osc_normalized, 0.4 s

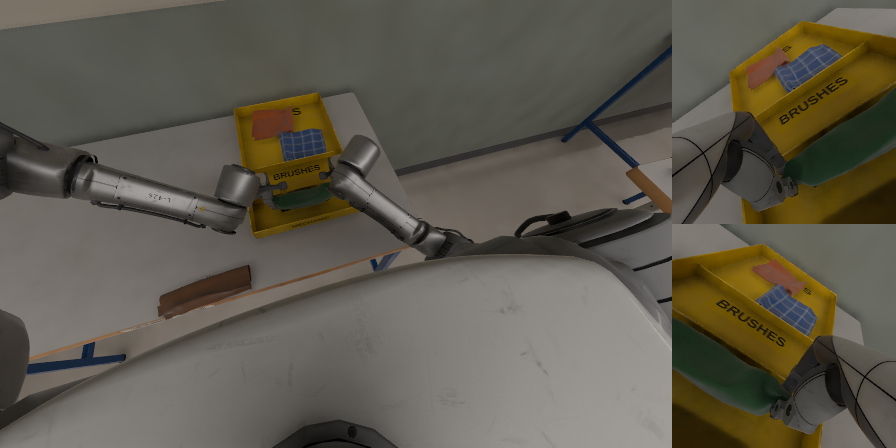R 525 -155 853, -12 7 -99, 99 -3 -12, 0, tips 17 39 134, 19 54 135, 7 48 68, -12 46 60. L 530 57 853, -12 -6 -99, -99 3 12, 0, tips 16 -37 135, 19 -53 135, 7 -49 68, -11 -47 60. Base. Camera 115 -20 1461, 41 -14 -90, -31 -95 0

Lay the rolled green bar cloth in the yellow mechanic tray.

[-0.034, 0.002, -0.069, -0.002, -0.019, -0.001, 1.00, 0.000, 0.000, 0.000, 0.000, 0.000, 0.000, 0.000, 0.000, 0.000, 0.000, 0.000, 0.000, -0.035, -0.002, -0.064, -0.004, -0.021, 0.009, 1.00, 0.000, 0.000, 0.000, 0.000, 0.000, 0.000, 0.000, 0.000, 0.000, 0.000, 0.000, 0.000, 0.000, 0.000, 0.000]
